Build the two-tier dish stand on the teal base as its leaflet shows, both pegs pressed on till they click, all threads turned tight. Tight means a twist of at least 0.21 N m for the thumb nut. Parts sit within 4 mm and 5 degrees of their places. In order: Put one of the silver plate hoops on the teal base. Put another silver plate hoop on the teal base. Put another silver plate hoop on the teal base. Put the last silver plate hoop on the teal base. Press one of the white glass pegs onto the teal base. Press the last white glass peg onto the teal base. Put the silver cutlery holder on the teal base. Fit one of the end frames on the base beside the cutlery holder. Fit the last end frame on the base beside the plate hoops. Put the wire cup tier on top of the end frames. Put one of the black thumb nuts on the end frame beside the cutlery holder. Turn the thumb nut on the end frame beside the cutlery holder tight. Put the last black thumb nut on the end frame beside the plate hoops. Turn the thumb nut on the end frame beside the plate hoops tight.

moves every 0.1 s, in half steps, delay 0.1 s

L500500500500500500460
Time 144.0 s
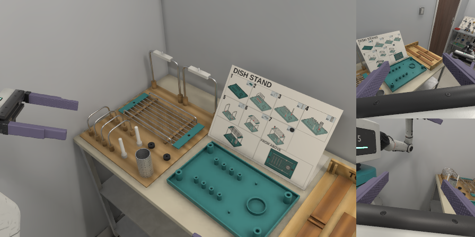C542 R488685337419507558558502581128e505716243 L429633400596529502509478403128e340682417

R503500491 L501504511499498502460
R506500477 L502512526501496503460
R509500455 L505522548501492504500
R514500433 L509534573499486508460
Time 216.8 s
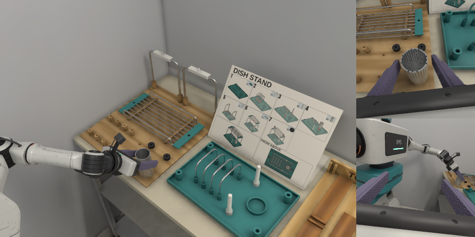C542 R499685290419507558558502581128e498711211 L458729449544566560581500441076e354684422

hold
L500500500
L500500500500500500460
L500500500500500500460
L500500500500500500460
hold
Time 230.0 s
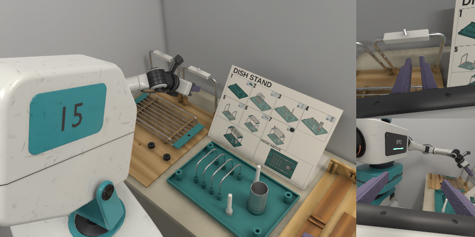C542 R545666324417507556556502583128e545691246 L503703516546563562580500440019e401664454

L460492573498490499500
L473500586498492499500
L479508575500494500500
L478510554502494501500
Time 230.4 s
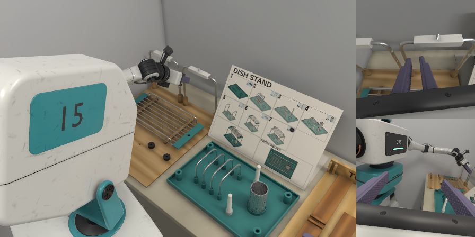C542 R545666324417507556556502583128e545691246 L494702531543564564584499445019e398663453

L482510530
L489506513
hold
hold
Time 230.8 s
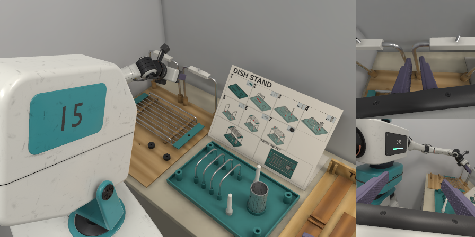C542 R545666324417507556556502583128e545691246 L491704537541563566585500447019e399664454

hold
hold
L507512511
L514524522
L518530527
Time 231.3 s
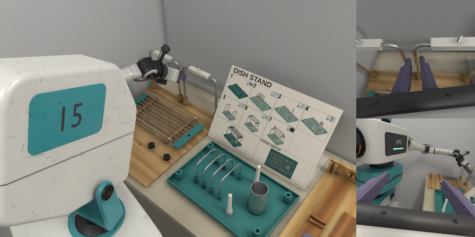C542 R545666324417507556556502583128e545691246 L492705539541563566585500447019e400664454

L518528527
L513518519
L506508508
L501502503
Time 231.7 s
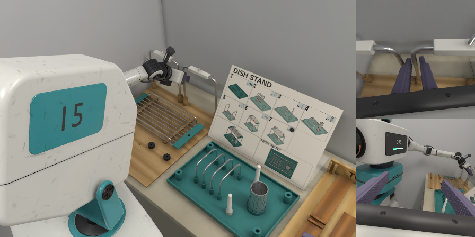C542 R545666324417507556556502583128e545691246 L495710544541563565585500447019e407667455

hold
hold
L500500500500500500481
hold
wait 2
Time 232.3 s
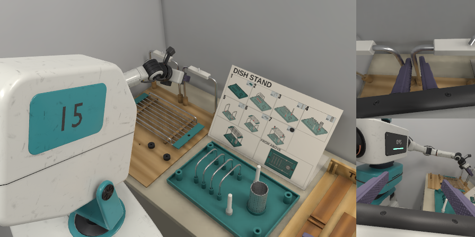C542 R545666324417507556556502583128e545691246 L495711544541563566585500447019e407667455

hold
hold
L500498500
L500486500
L500470500
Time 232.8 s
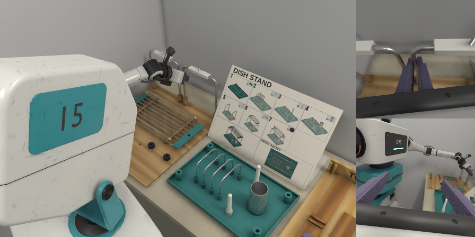C542 R545666324417507556556502583128e545691246 L495710544541563566585500447009e407667455

L500458500
L500456500
L500454500
L501452498498504499500
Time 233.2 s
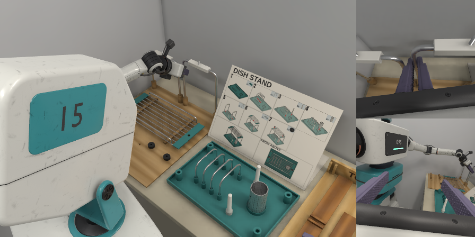C542 R545666324417507556556502583128e545691246 L495702544541563566585501447009e407665455

L504448495498512499500
L508444490499520497500e489478501
L510442489501524498500e489476501
L510444489501524498500
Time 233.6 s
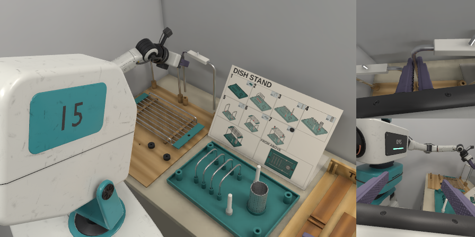C542 R545666324417507556556502583128e545691246 L496690543548563560578500438009e406661455

L508458490498520499500
L504472493498512499500
L503486497501506498500
hold
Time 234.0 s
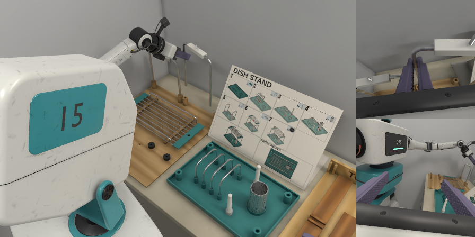C542 R545666324417507556556502583128e545691246 L498682541556563554570500428009e406658456

L500500500
hold
L501498496
L509498486498504499500
L518496470498508499500
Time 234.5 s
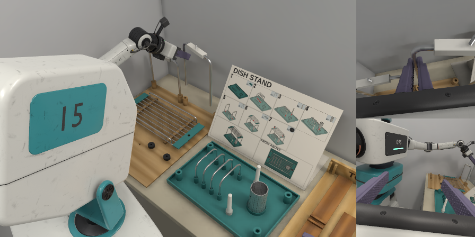C542 R545666324417507556556502583128e545691246 L498682541556563554569500428009e406658456

L533492446500512500500
L545488429500516500500
L554486415498522499500
L559488408498524499500
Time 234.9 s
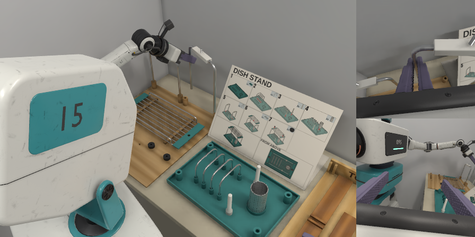C542 R545666324417507556556502583128e545691246 L505680530560563549563500422009e405658455

L559490406498526499500
L559490406498528499500
L557490405498528499500
L558494404498528499500
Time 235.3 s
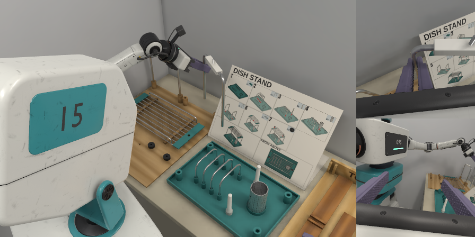C542 R545666324417507556556502583128e545691246 L518678509569563536546500411009e407659456

L558496404498530499500
L557496405500532500500
L557498405500534500500e537500502
L558498404498534499500e542498501
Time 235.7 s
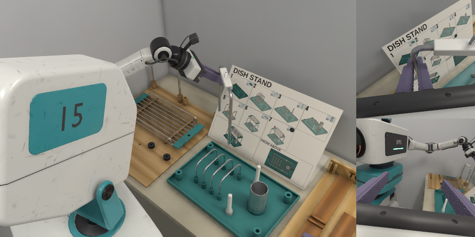C542 R545666324417507556556502583128e545691246 L531677488575563519525500403009e412660456

L556498403498534499500
L556500403498532499500
L556502403498532499500
L554504404498532499500
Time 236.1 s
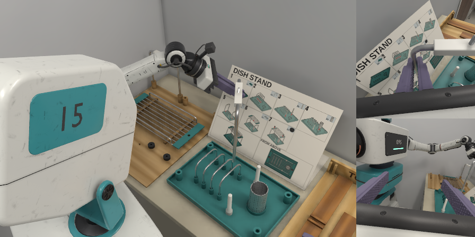C542 R545666324417507556556502583128e545691246 L544677467577563499499500400009e422660456

L553508406500532500500
L553514406500530500500
L553520406498528499500
L550526407498526499500
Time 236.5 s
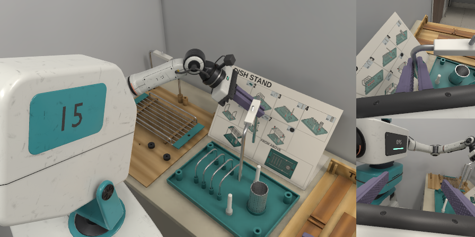C542 R545666324417507556556502583128e545691246 L556679446575564481475500403009e436662454

L549530411498524499500
L548534413500524500500
L548540413500522500500
L547542417500520500500
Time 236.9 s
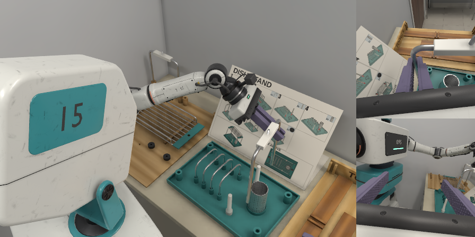C542 R545666324417507556556502583128e545691246 L568686426569563466456500410009e449666448

L538540431498516499500
L528536448498512499500
L517530470
L507524485500502500500
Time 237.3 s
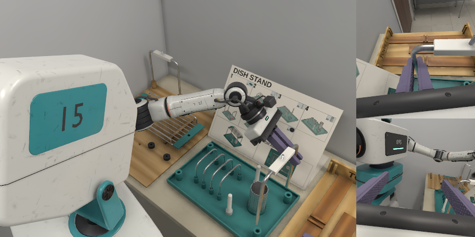C542 R545666324417507556556502583128e545691246 L577695410565563457445500417009e460670442

L501514496
L500504500
L500500500499500502500
hold
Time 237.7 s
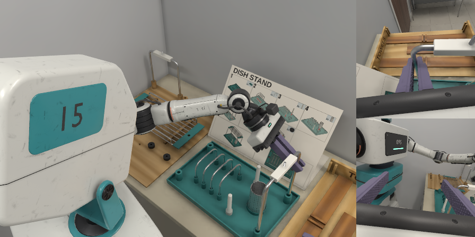C542 R545666324417507556556502583128e545691246 L578699408564563457444500417009e461671440

hold
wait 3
L498498499
hold
hold
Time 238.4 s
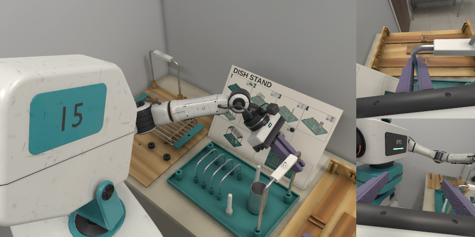C542 R545666324417507556556502583128e545691246 L578698408564564457444500417009e461671440

hold
L500502500
L500506500
L500510500
L499510502
L500510500
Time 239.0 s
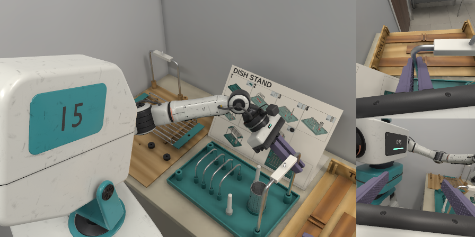C542 R545666324417507556556502583128e545691246 L578700408564564457444500417009e461672440

L500510500
L498512499
L498512499
L498512499
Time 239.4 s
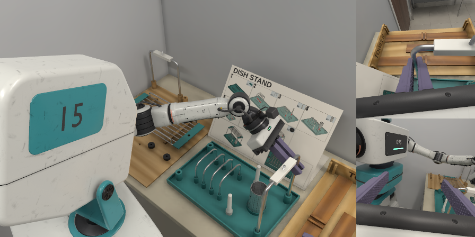C542 R545666324417507556556502583128e545691246 L578702408564563457444500417009e461673440

L500510500
L500510500
L500510500
L500510500
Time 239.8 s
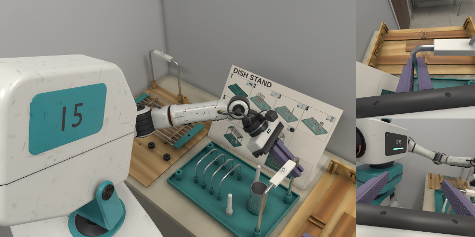C542 R545666324417507556556502583128e545691246 L578705408564563457444500417009e461674440

L498510499
L498510499
L499510502
L500510500
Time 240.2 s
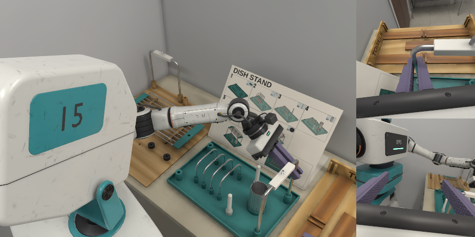C542 R545666324417507556556502583128e545691246 L578707408564563457444500417009e460676440

L500512500500500500519
hold
hold
hold
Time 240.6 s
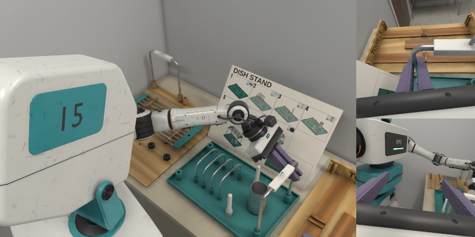C542 R545666324417507556556502583128e545691246 L578710408564563457444500417015e460677439

hold
hold
hold
L489490507
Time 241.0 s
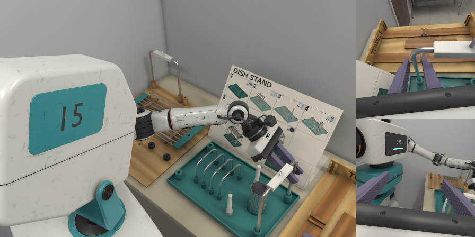C542 R545666324417507556556502583128e545691246 L578710408564563457444500417028e460677439

L475478517
L461464529
L452456543499496502504
L447464562499484502500
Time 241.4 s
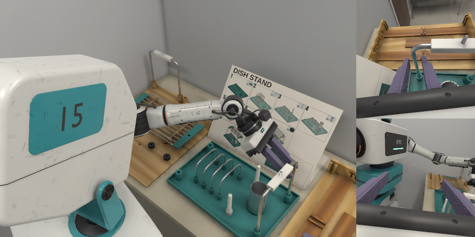C542 R545666324417507556556502583128e545691246 L573705412564563457444500417028e455675443

L445478581500474500500
L444490591500468500500
L445492593497464501500
L450494593497464501500
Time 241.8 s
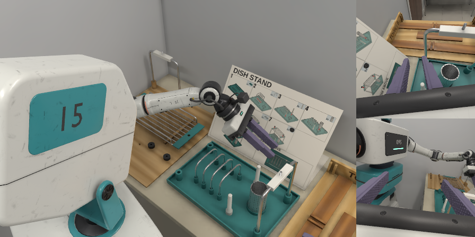C542 R545666324417507556556502583128e545691246 L560699429571564469460500408032e439673451

L451496589500464500500
L452498585502462501500
L453498581500462500500
L455500578500464500500
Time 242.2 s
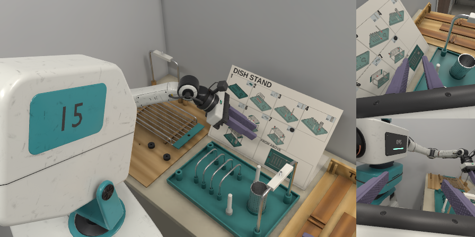C542 R545666324417507556556502583128e545691246 L549698449577564491488500401032e424670454

L457502576500464500500
L459504573499462502500e463486502
L459504571499462502500
L459502571500462500500
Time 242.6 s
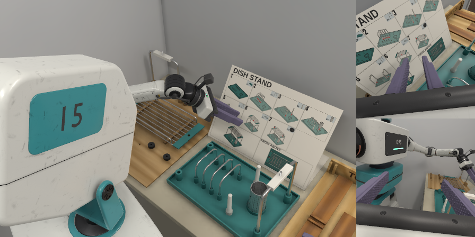C542 R545666324417507556556502583128e545691246 L539699466576564512517499401032e414668455

L457504570500462500500
L455504571500462500500
L455504569500464500500
L455504569501464503500
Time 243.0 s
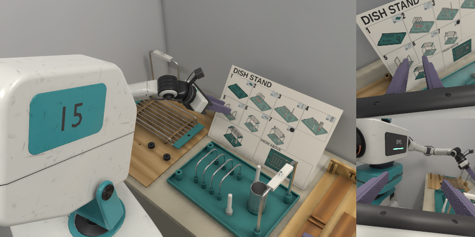C542 R545666324417507556556502583128e545691246 L529699481569564534545499410032e408667455

L455504569501462503500
L455504569500462500500
L452504573500462500500
L449504576500462500500
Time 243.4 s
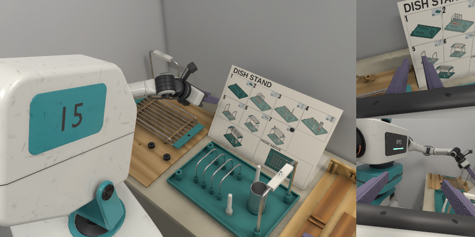C542 R545666324417507556556502583128e545691246 L519700497557564552568499427032e407667454

L447506575500462500500e504496501
L444508578501462503500e508492503
L443506582501462503500e512498502
L441506586500462500500
